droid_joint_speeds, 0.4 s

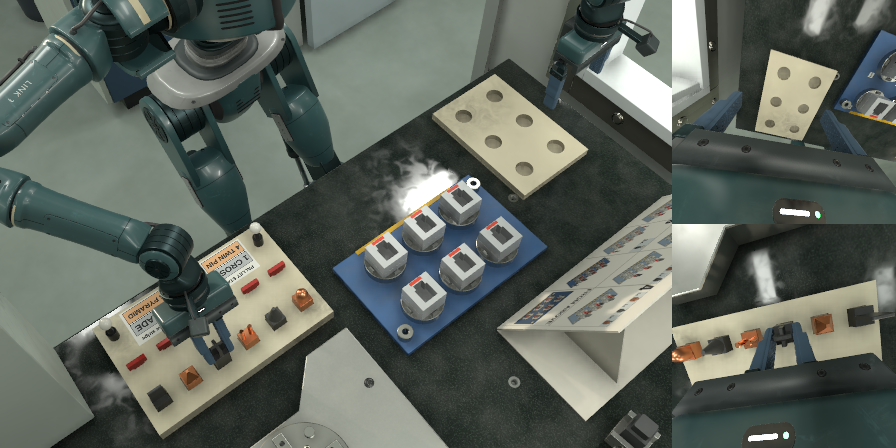R joints 80 82 -97 112 -114 59 -136, 445 -418 59, 36 -7 -93, -13 -99 2, 24. L joints 98 43 -95 71 95 -93 24, 562 302 184, 0 1 -100, -8 -100 -1, 110. Torso joints 420. Base. Camera 887 -568 1085, -39 36 -85, 71 71 -2

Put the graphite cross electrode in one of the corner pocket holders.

[0.30, -0.17, 0.22, 0.10, 0.22, 0.52, 0.10, 1.00, -0.02, 0.00, 0.00, 0.00, -0.01, 0.02, 0.00, 0.00, 0.009, 0.000, 0.000, 0.000]
